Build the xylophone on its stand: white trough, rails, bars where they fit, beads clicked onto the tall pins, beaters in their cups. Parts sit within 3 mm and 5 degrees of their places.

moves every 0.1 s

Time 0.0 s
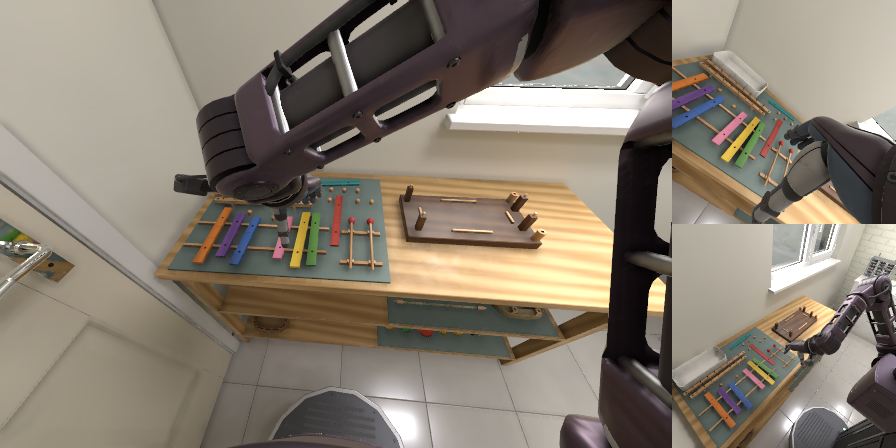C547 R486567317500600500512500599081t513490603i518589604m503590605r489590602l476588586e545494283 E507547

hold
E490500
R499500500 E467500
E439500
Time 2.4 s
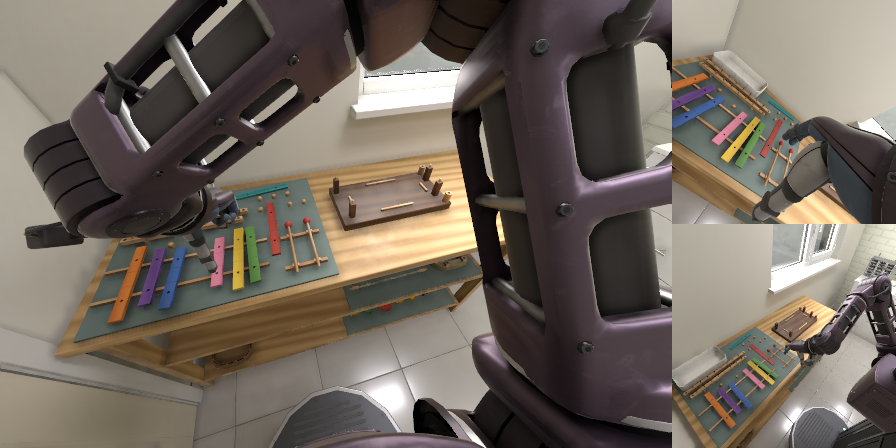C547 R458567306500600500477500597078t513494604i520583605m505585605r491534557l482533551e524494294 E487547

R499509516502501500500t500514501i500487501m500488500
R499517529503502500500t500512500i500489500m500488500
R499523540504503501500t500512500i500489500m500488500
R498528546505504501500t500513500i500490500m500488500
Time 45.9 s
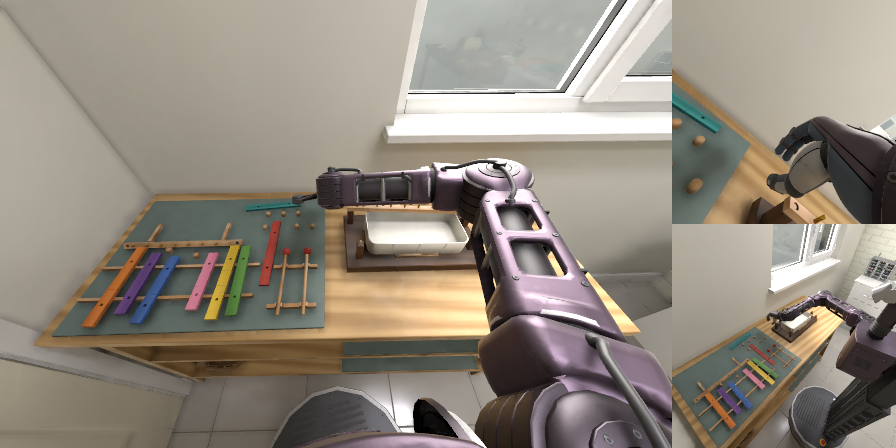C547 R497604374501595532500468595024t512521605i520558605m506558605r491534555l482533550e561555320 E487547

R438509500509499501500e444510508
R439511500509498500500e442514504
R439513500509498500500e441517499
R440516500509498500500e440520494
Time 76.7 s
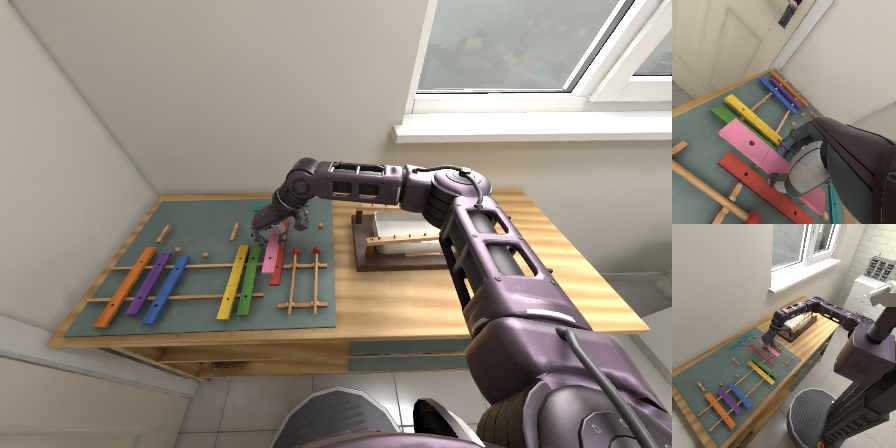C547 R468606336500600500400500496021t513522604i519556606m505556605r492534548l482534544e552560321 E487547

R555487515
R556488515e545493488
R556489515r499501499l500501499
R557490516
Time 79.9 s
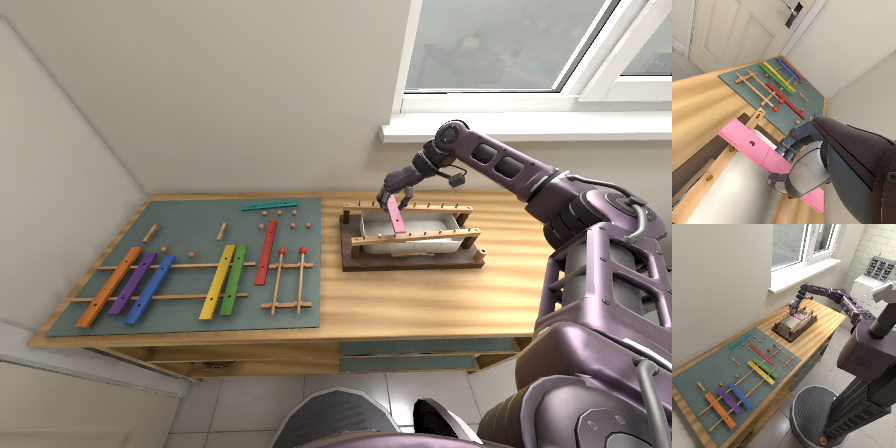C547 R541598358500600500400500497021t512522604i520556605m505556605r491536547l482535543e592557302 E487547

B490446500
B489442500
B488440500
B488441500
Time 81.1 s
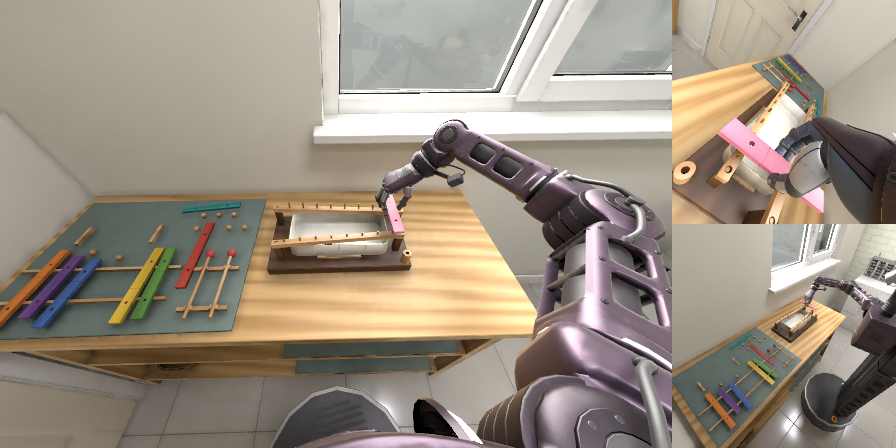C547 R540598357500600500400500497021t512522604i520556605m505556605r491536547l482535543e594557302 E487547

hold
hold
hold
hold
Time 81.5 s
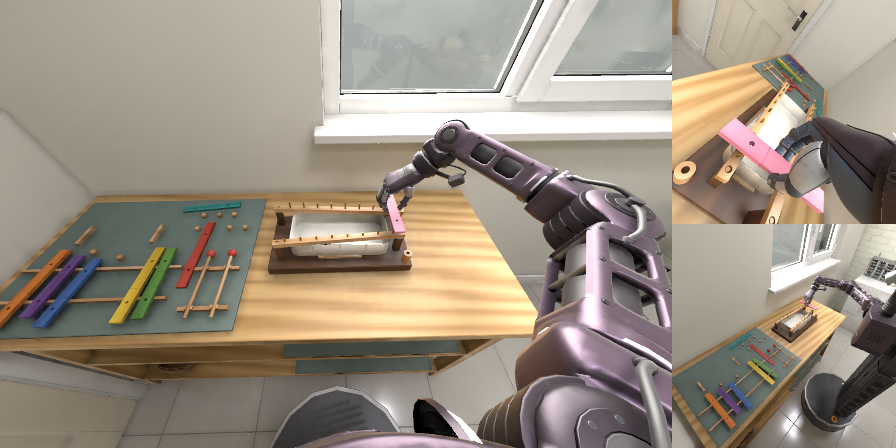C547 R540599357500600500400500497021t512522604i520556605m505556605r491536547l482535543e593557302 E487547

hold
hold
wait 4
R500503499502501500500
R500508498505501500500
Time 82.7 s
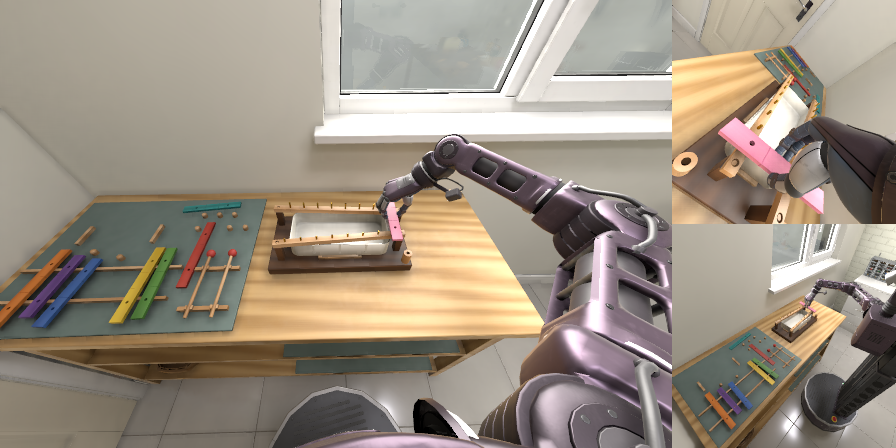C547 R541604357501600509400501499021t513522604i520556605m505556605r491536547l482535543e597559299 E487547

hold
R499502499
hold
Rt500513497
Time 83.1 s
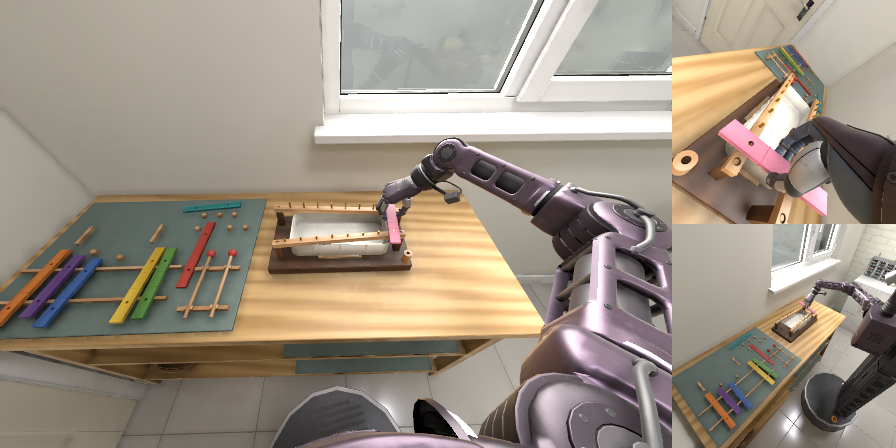C547 R541605357501600509400501499021t513522605i520556605m505556605r491536547l482535543e597560299 E487547

hold
hold
hold
R499499499501500500500
hold
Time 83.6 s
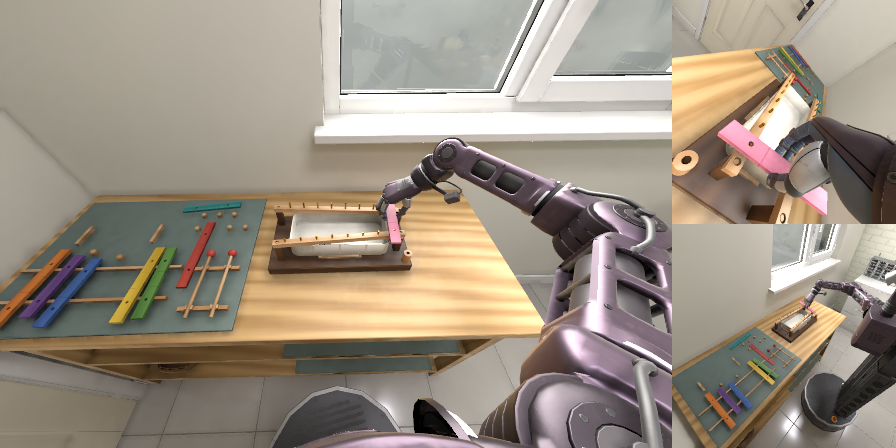C547 R541605357501600510400501499021t513522605i520556605m505556605r491536547l482535543e597560299 E487547

R499498499502500500500
R499498499503500500500
R499498499504500500500
R500498498503500500500
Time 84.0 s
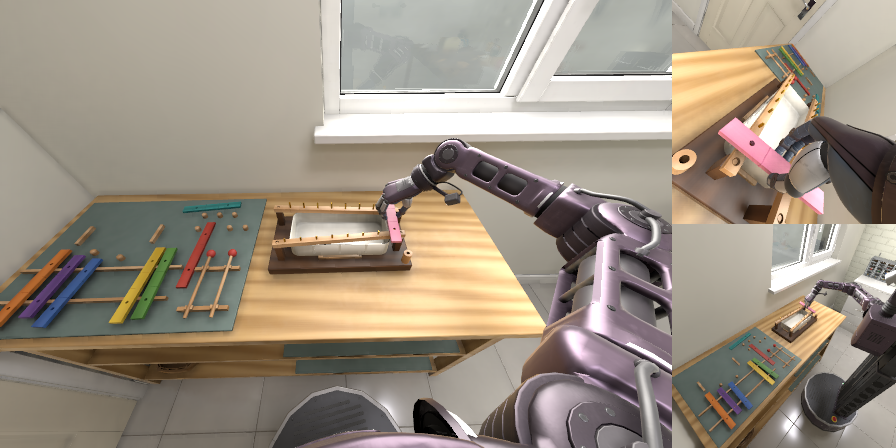C547 R541605357501599513400501499021t512522605i520555605m505556605r491536547l482535543e598560298 E487547

R499498498502499500500
hold
R498499500501498500500
hold
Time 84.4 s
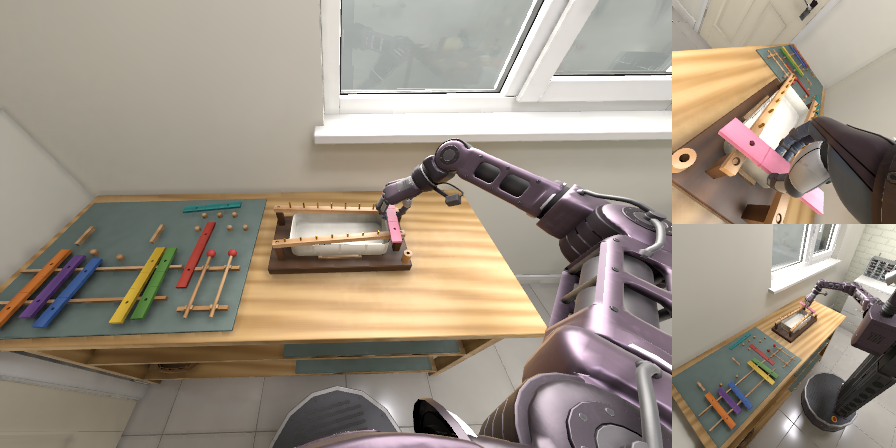C547 R541605357501599515400501498021t512522605i520555605m505556605r491536547l482535543e598560298 E487547

R499500499500498499500
R499500499498499499500
R499500500497499500500
R499500500497500500500
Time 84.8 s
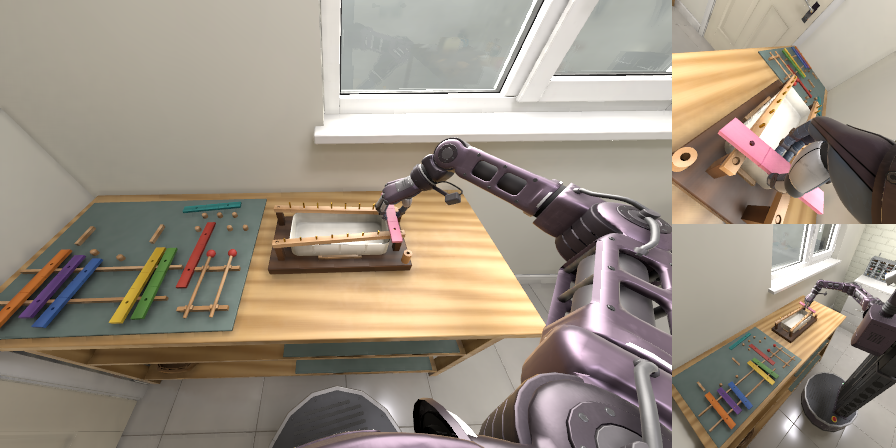C547 R541605357501599513400501496021t512522605i520555605m505556605r491536547l482535543e597560299 E487547

R500501500497500500500
R499501499497500500500
hold
R499500499498500500500
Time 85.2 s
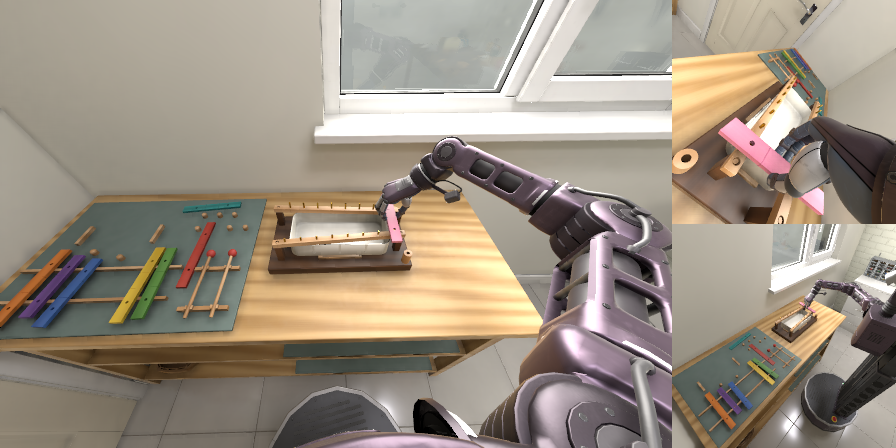C547 R540605357501600509400501496021t512521605i520555605m505556605r491536547l482535543e596560300 E487547

hold
hold
hold
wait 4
R499500500
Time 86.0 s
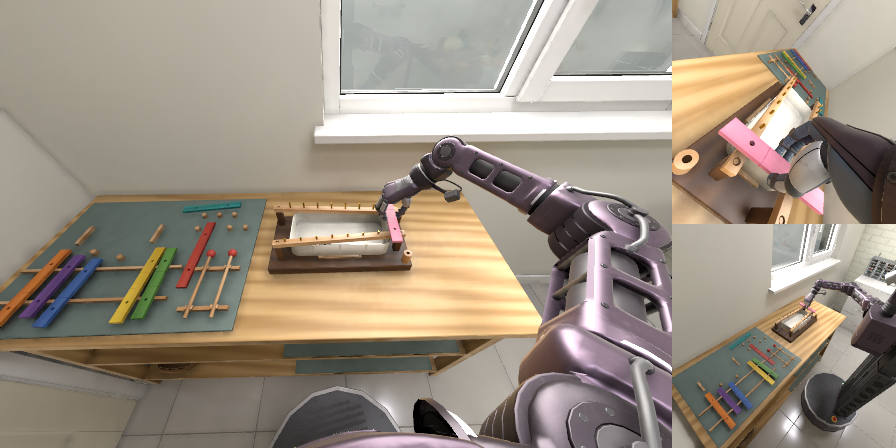C547 R541605357501600508400501496021t512521605i520555605m505556605r491536547l482535543e596560300 E487547

R499502500499500499500
R499503500497500499500
R499504500496500500500
R499504500496500500500
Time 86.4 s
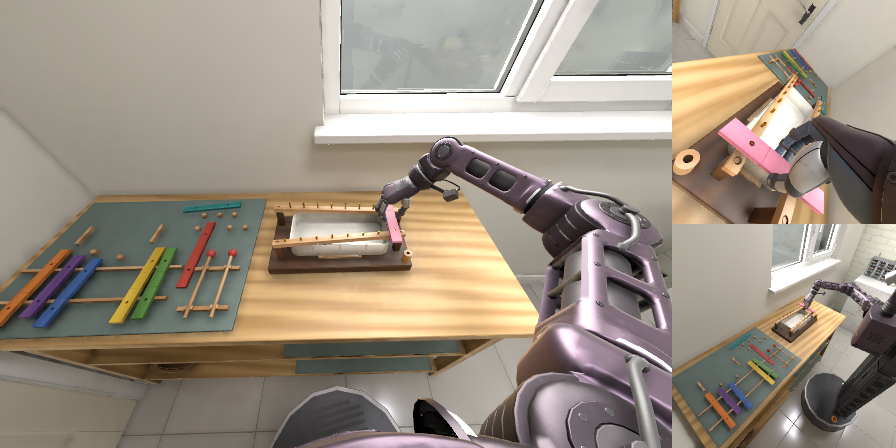C547 R541607357501600504400501496021t512521605i520555605m505556605r491536547l482535543e595561301 E487547

R499505499496500500500t500514496m501495498
R499504499497500500500
R499502500498500500500
hold
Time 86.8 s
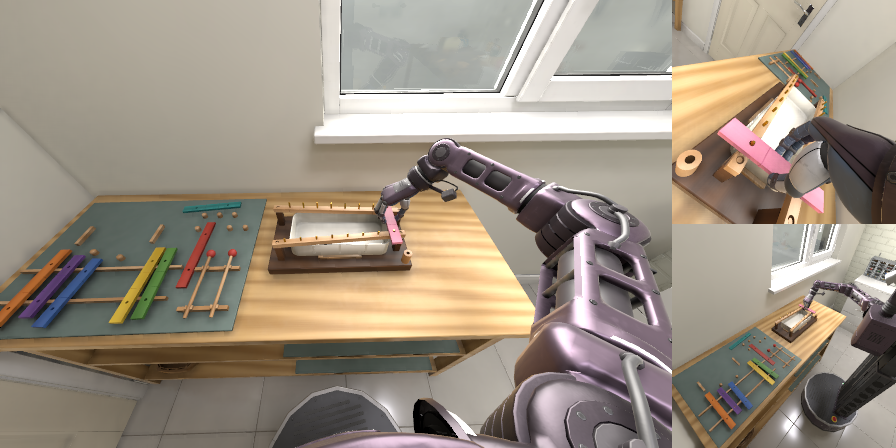C547 R541608358501600500400501496021t512522604i520556605m506556605r491536547l482535543e593561302 E487547

R499500499
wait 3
Rt501510498i499495499m499496499
Rt500503500i500498500m500499500
Rt500499500i500501500m500501500
Rt500497500i500503500m501503500
Rt500495500i500505500m500505500
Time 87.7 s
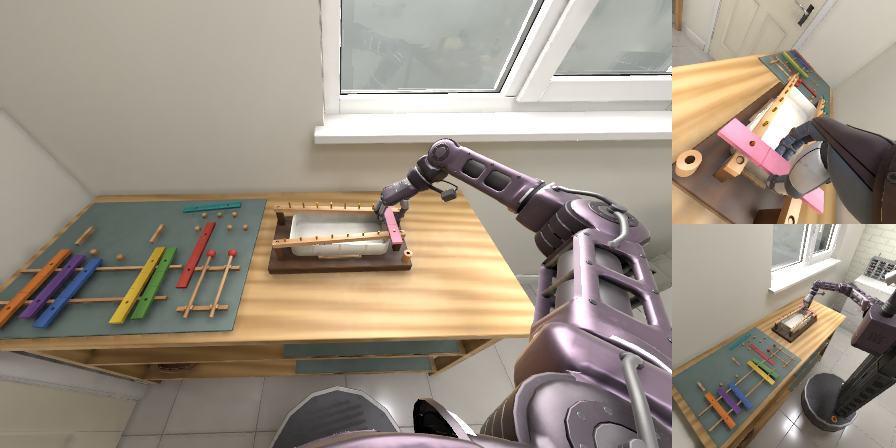C547 R541609357501600500400501496026t512519605i520558605m506558605r491536547l482535543e593561302 E487547

Ri500506500m500505500r500500503l500499503
Ri500504500m499503500r500499503
Rt501500500r500498506l501498505
Rr500500503l500499502
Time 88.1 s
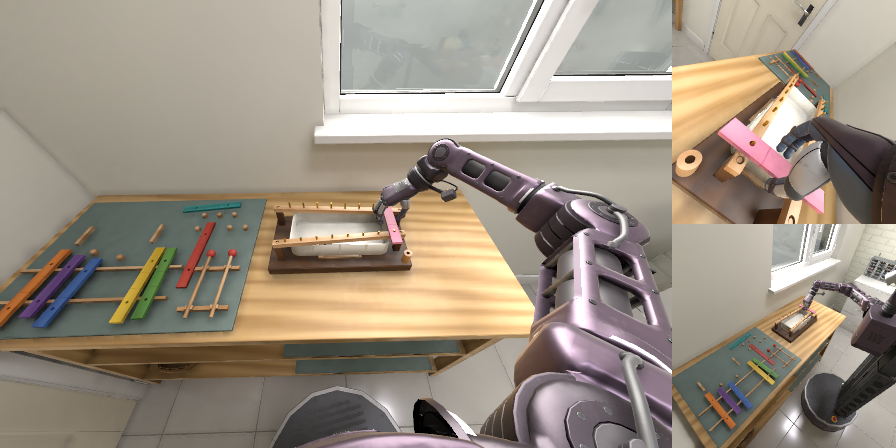C547 R541609357501600500400501496034t512516605i520562605m506562605r491534552l482534547e593562302 E487547

Rr500500503
R500498499r500500502l500500501
R499492499
R497485499r500500502
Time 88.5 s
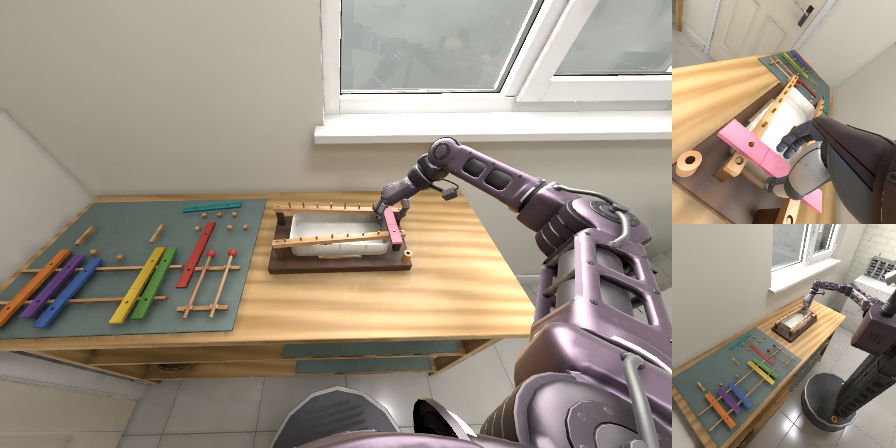C547 R540607357501600500400501495033t513517605i520562605m505562605r491534554l482533548e593561302 E487547

R486481495l501500501
R473481491r500500501l500500501
R457485487l500500501e490492510
R447489484l500500501
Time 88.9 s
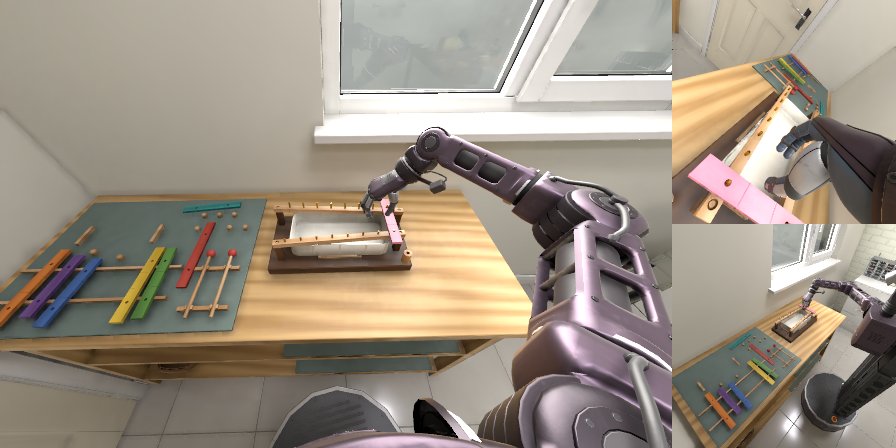C547 R529600354501600500400501496033t513517605i520562605m505562605r491534555l482533549e591559304 E487547

R442493482
R441496481
R441498482
R442500482e472500517
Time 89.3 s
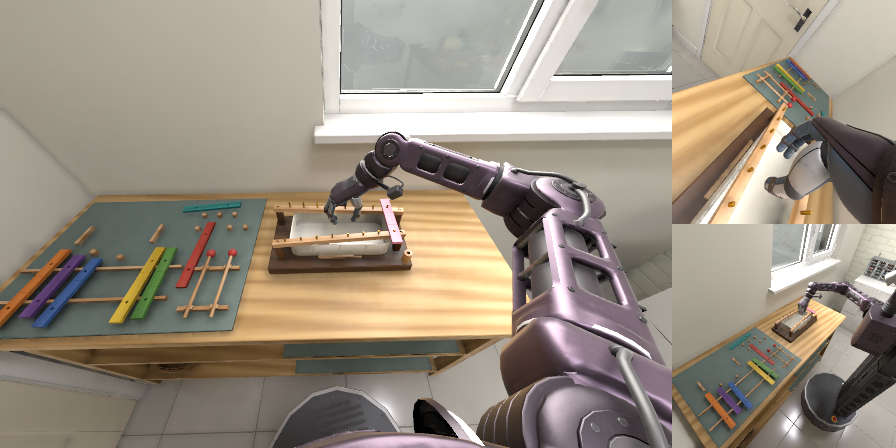C547 R506599347502600500400502496033t513517605i520563605m505562605r491534555l482533549e583558311 E487547

R441502482e469498517
R441503481500500501500e465499517
R441504481e462500516
R441504481e458500515
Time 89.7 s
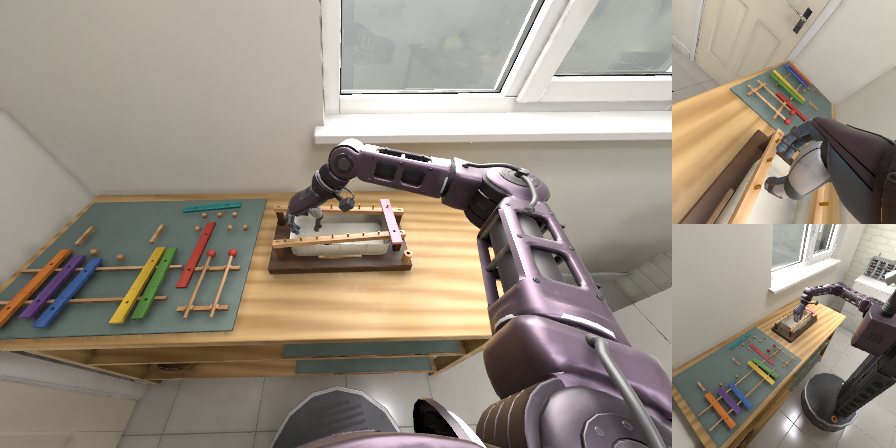C547 R483601340501600500400501496033t513517605i520563605m505562605r491534555l482533549e569558317 E487547

R442506482
R441507482
R442508482
R443510482
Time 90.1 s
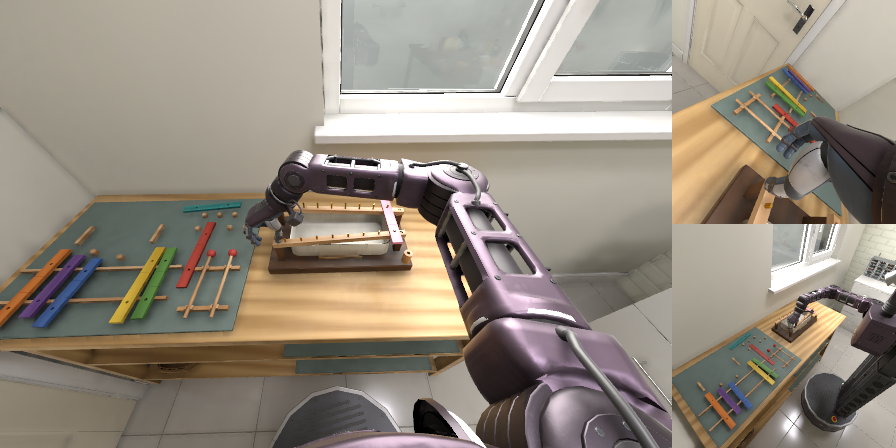C547 R461604334501600500400501495033t513517605i520563605m505562605r491534555l482533549e550559322 E487547

R443512482500500501500e449504501
R443515482
R447517483
R452520484
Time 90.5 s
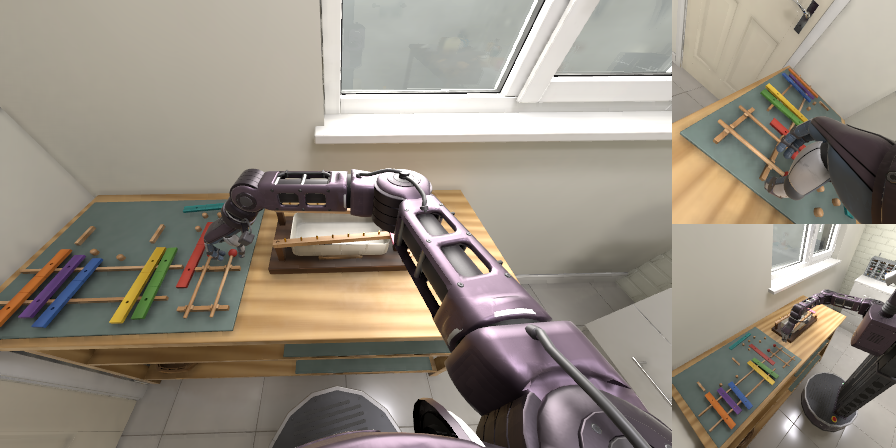C547 R440610327501600500400501495033t513517605i520563605m505562605r491534555l482533549e530561321 E487547

R462521488
R473521491
R485518496
R493513498
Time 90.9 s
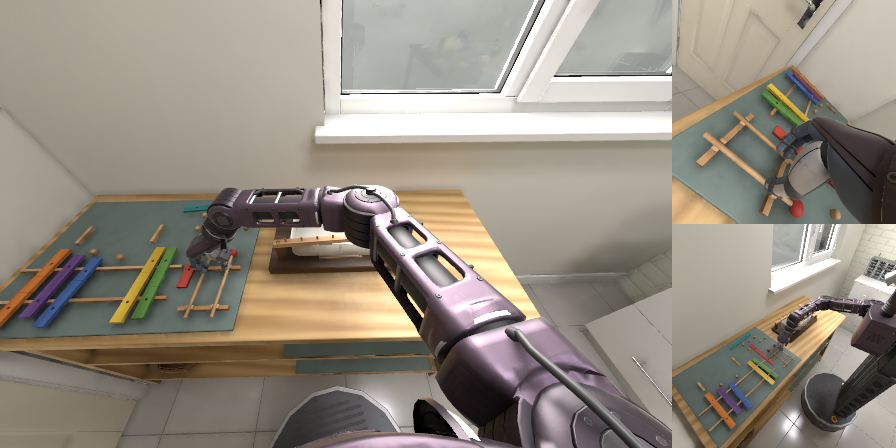C547 R430617324501600500400501495033t513517605i520563605m505562605r491534555l482533549e518566317 E487547

R498507499
hold
hold
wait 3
R501499499
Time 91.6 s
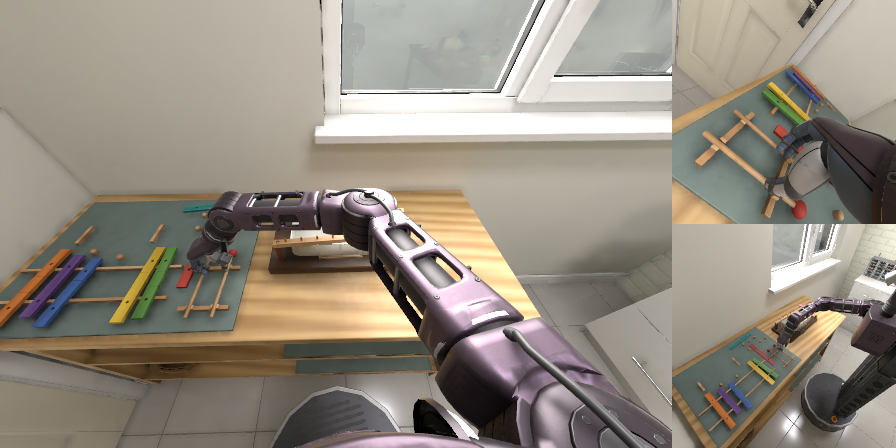C547 R430619324500600500400500495033t513517605i520563605m505562605r491534555l482533549e518568317 E487547

hold
hold
R500500499
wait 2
B500502500
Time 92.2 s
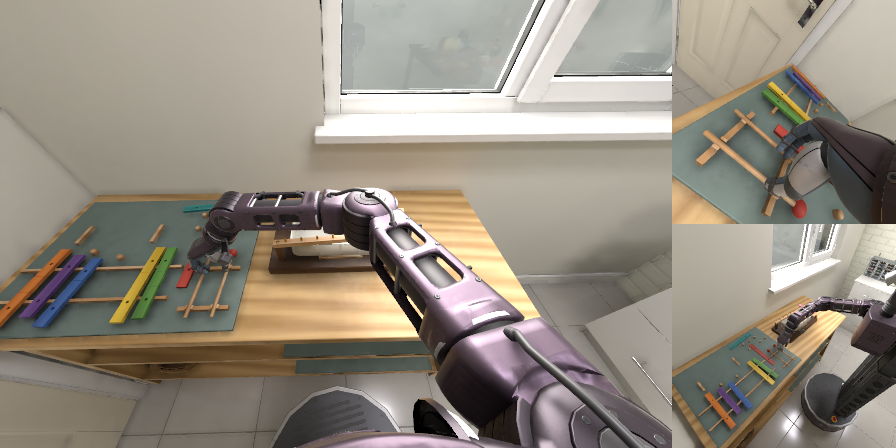C547 R430619324500600500400500495033t513517605i520563605m505562605r491534555l482533549e518568317 E487547

B502509500
B504518500
B506529500
B507538500
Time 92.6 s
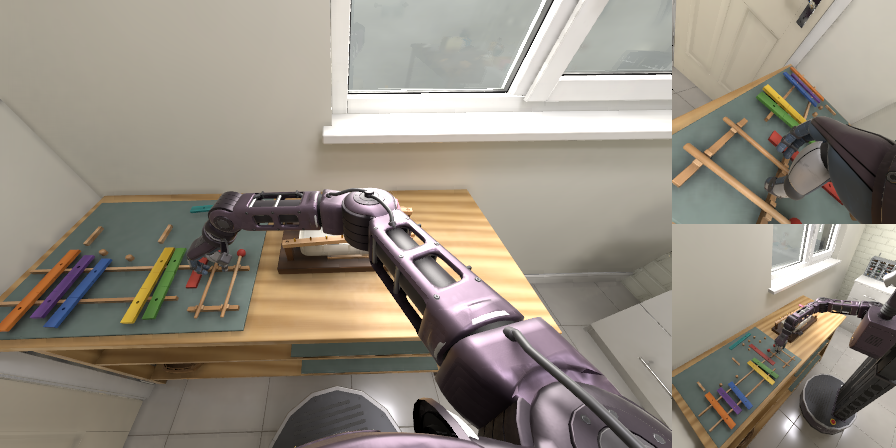C547 R429618324500600500400500495033t513517605i520563605m505562605r491534555l482533549e519568317 E487547

B509546500
B511553500
B512561500
B513566500
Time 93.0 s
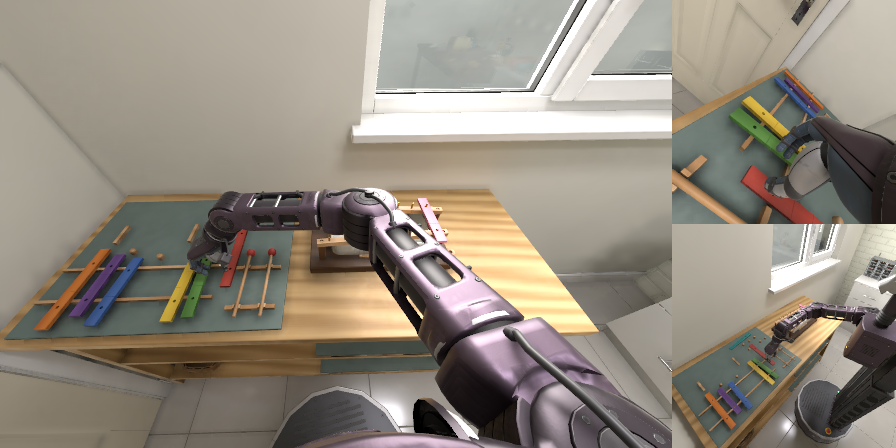C547 R430619324500600500400500495033t513517605i520563605m505562605r491534555l482533549e521568317 E487547

B514568500
B514570500
B514572500
B514572500
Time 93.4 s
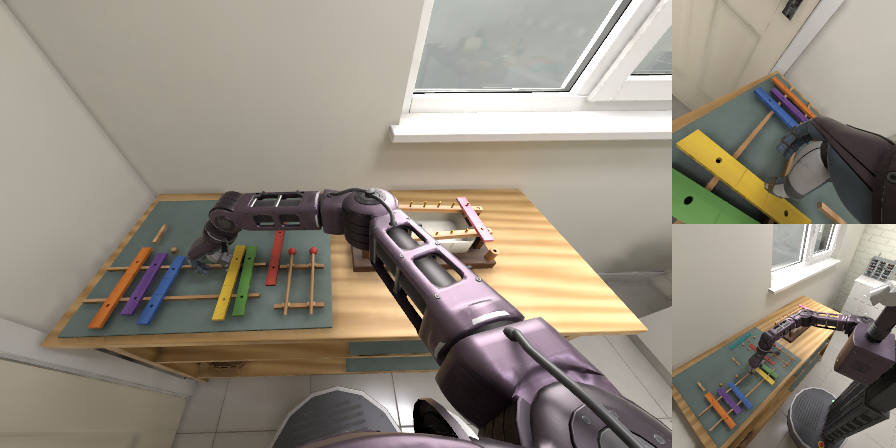C547 R430619324500600500400500495033t513517605i520563605m505562605r491534555l482533549e522568317 E487547

B514569500
B513565500
B512560500
B511555500
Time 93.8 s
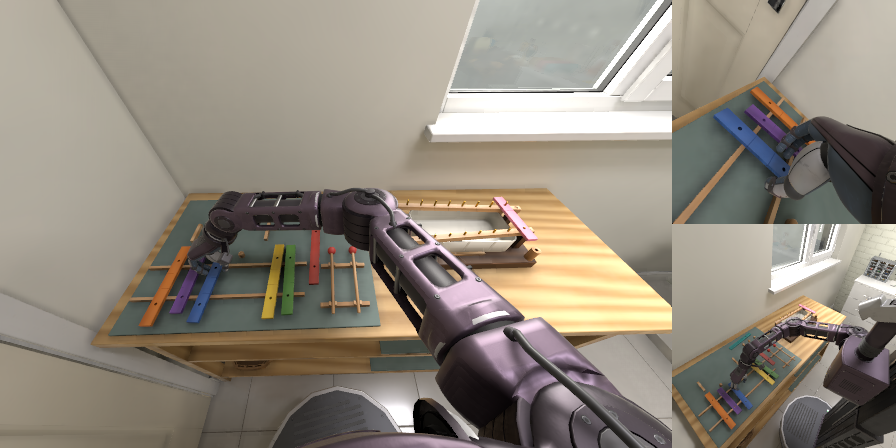C547 R430619324500600500400500495033t513517605i520563605m505562605r491534555l482533549e521567317 E487547

B509546500
B508538500
B506528500
B504519500
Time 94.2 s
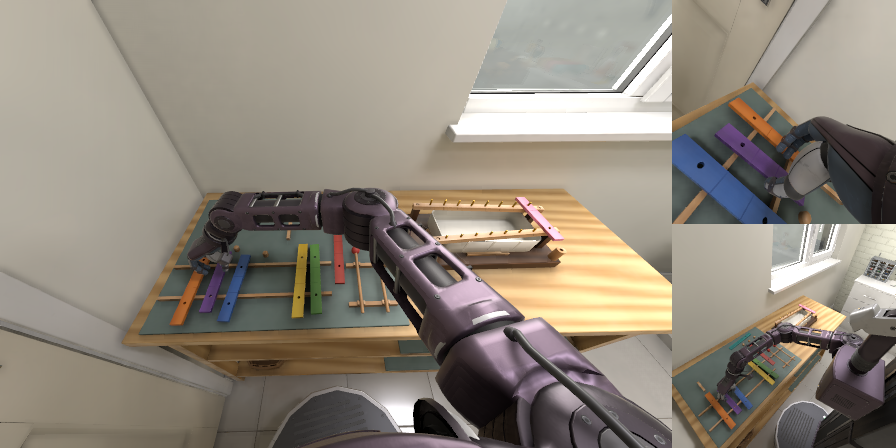C547 R430619324501600500400501495033t513517605i520563605m505562605r491534555l482533549e520567317 E487547

B502510500
hold
hold
hold
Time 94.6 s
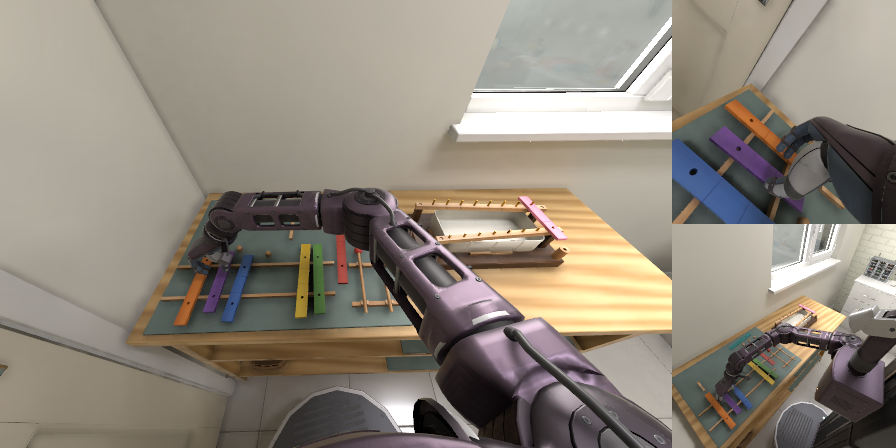C547 R430619324500600500400500495033t513517605i520563605m505562605r491534555l482533549e518567317 E487547

hold
hold
hold
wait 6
R500501499
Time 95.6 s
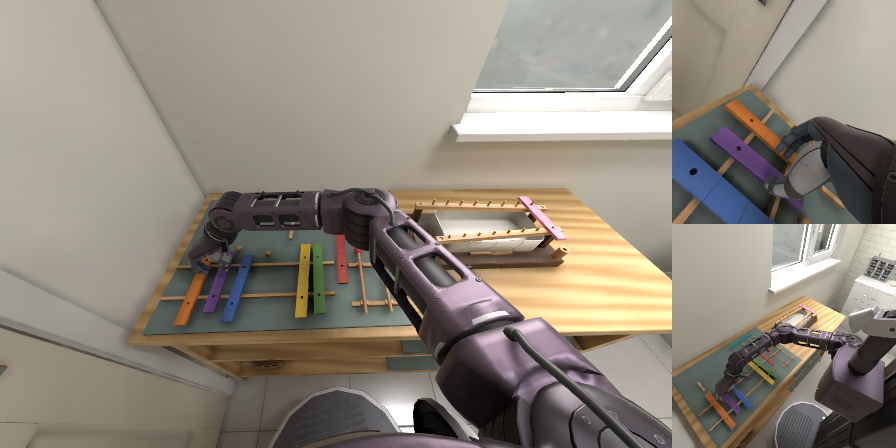C547 R430619324500600500400500495033t513517605i520563605m505562605r491534555l482533549e518568317 E487547

R499506498
R498513498
R498519497500501500500
R498521498
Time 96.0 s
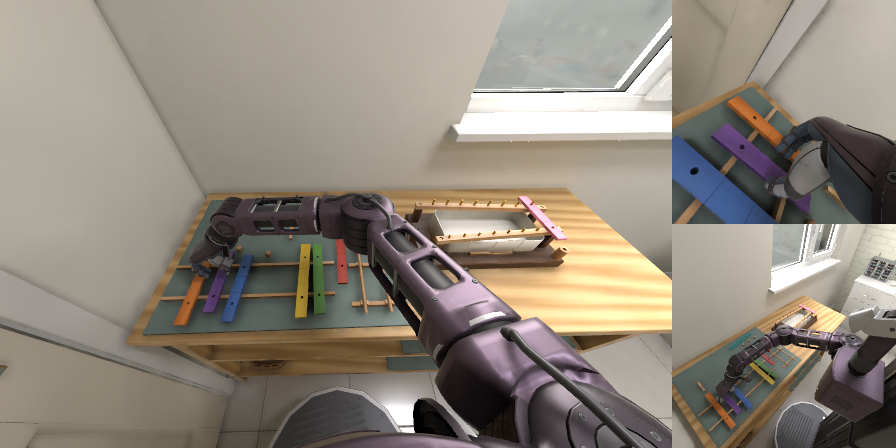C547 R429623324500600500400500496033t513517605i520563605m505562605r491534555l482533549e517570316 E487547

R499517499
R499512499
R500506499
hold
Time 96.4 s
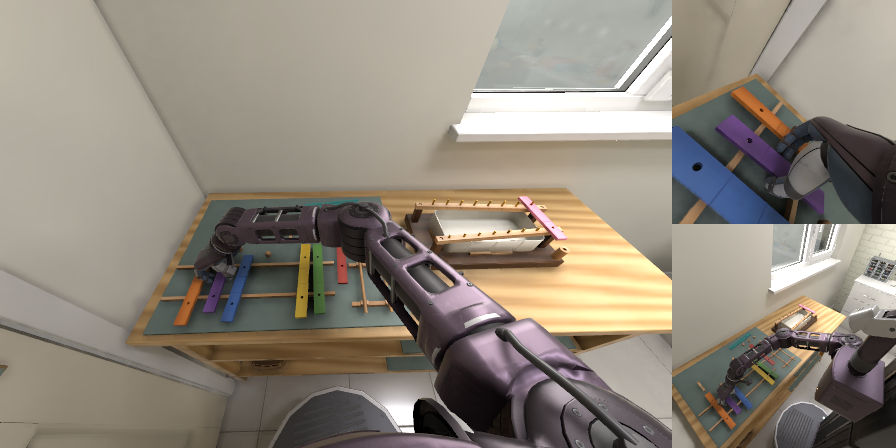C547 R429628324500600500400500496033t513517605i520563605m505562605r491534555l482533549e517573315 E487547

hold
hold
R499500499t500506500i500495500m500495500
hold
Rt500506500i500494500m500495500
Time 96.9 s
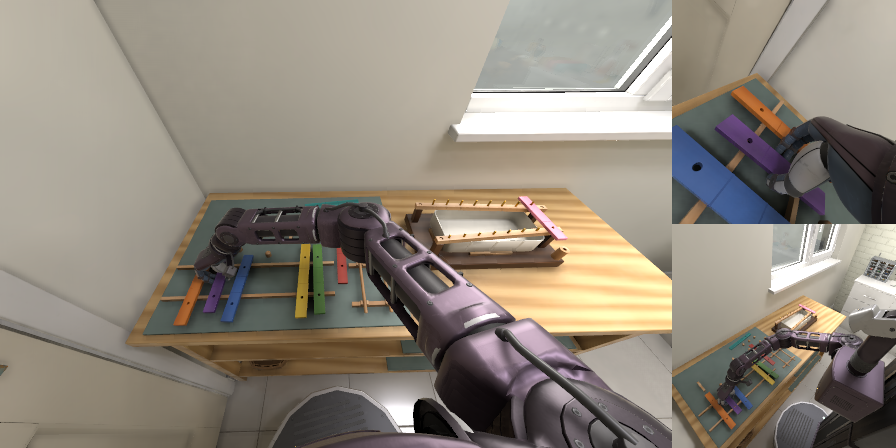C547 R429629324500600500400500496025t513521605i520558606m505558605r491534555l482533549e517574315 E487547

R499500499t500505500i500494500m500495500
Rt500501500i500498500m500499500
R500499499t500506498i500497499m500497499
R500493499t501512496i499496498m500496498r500500498l501500498
R501484499t501516495i499494498m499494497
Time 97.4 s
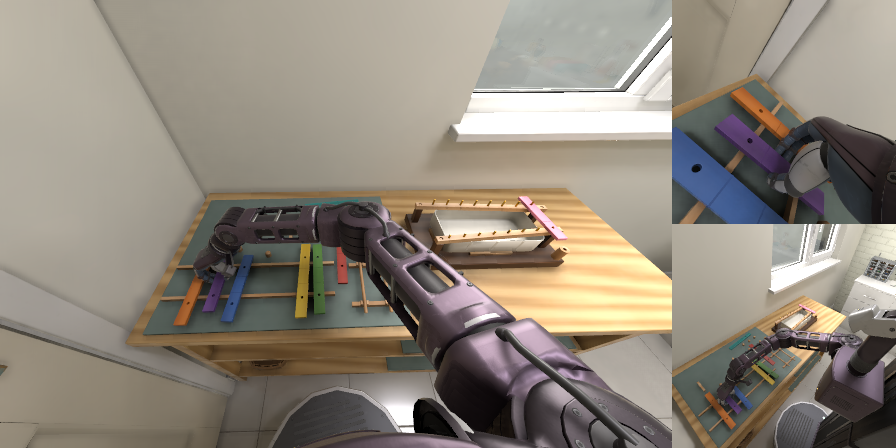C547 R429627324500600500400500496022t513522604i520557605m506557605r491534554l482533549e517573315 E487547

R504476500t501514496r500500498
R512473503i499493498m499493497r500500498l501500498
R527473508m500493498r500500498e529483512
R541473512r500500498l500500498e541481514
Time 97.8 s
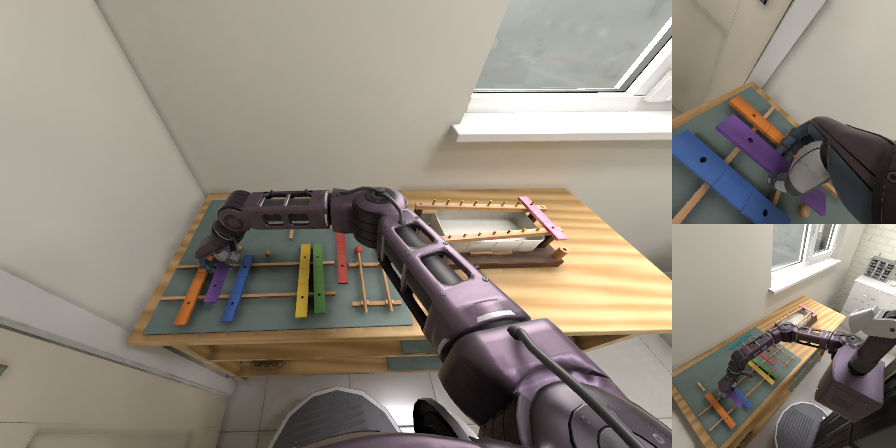C547 R436617326500600500400500497021t513523604i520557605m505557605r492534552l483533546e522568318 E487547

R552476515
R555479516500500500500r500500498l500500498
R557481517
R557483517
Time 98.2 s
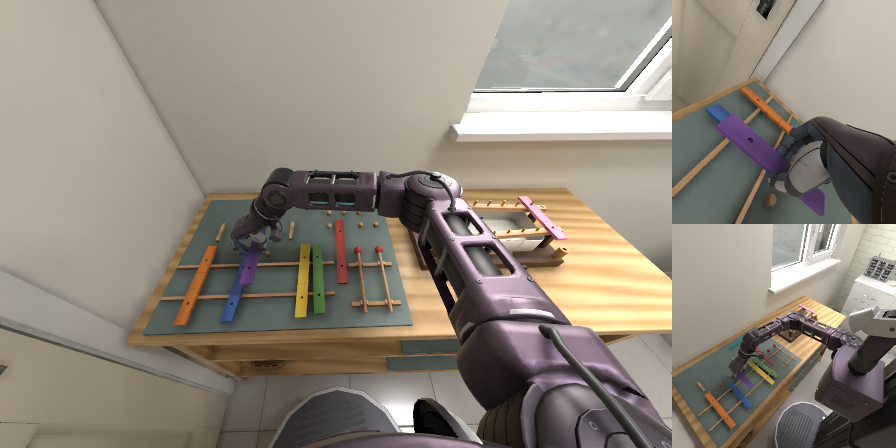C547 R457609332500600501400500497021t513523604i520557605m505557605r492534550l482533544e543563322 E487547

R557485517r500501498l500501499e553490496
R558486517
R558486517
R558487517
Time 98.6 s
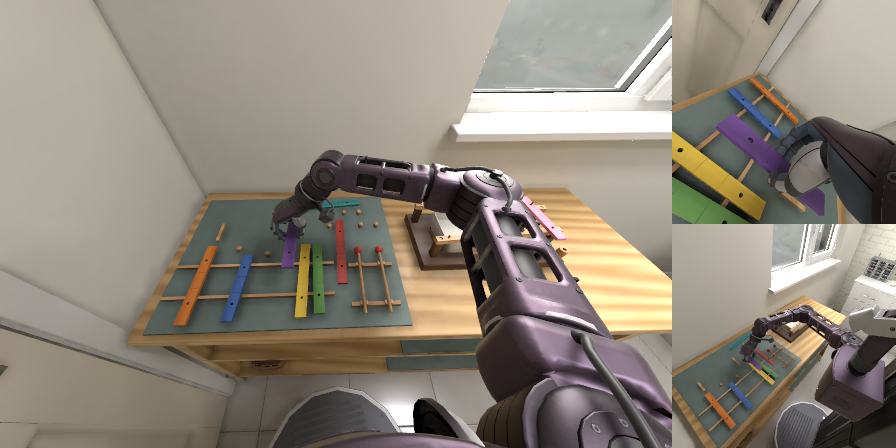C547 R479603339500600501400500497021t513523604i520557605m505557605r492535548l482534544e562560319 E487547

R558488517r500501499l500501499
R558489517
R558490517e538494482
R558491517
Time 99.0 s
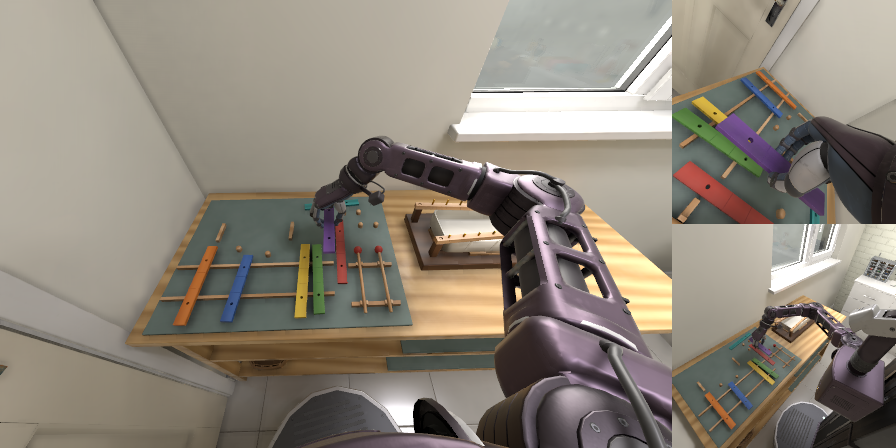C547 R502599346500600500400500497021t513523604i520557605m505557605r492536547l482535543e578558313 E487547

R558491517
R557492517
R555494517
R552496515
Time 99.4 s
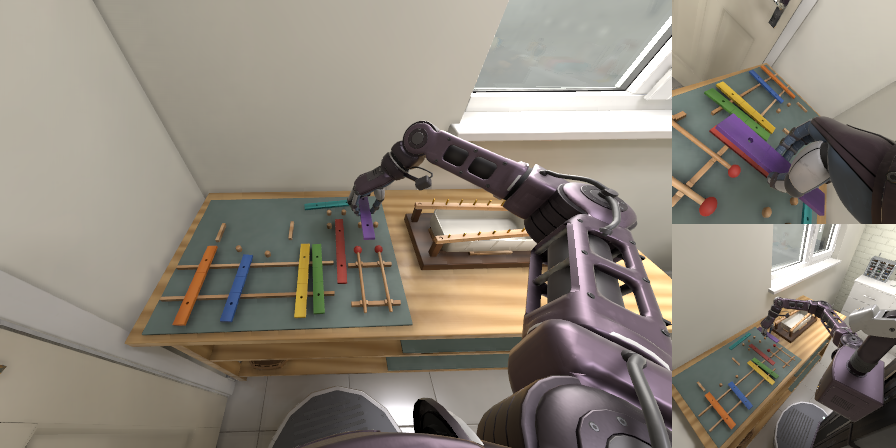C547 R525596353500600500400500497021t513523604i520557605m505557605r492536547l482535543e589557307 E487547

R544500513
R535502510e510497491
R522504506
R512505503
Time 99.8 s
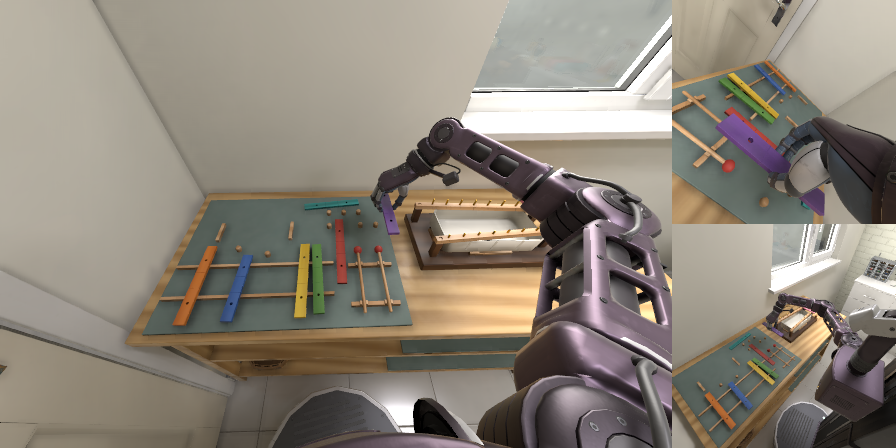C547 R537598357500600500400500497021t513523604i520557605m505557605r492536547l482535543e593557303 E487547

R504504501
hold
hold
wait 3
R498499499500501500500
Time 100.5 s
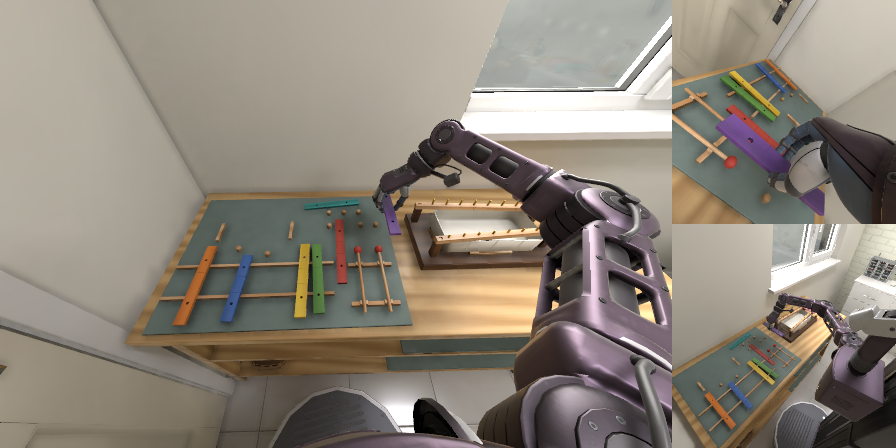C547 R538598358500600500400500497021t513523604i520557605m505557605r492536547l482535543e593557303 E487547

R497499499
hold
hold
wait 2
B499496500
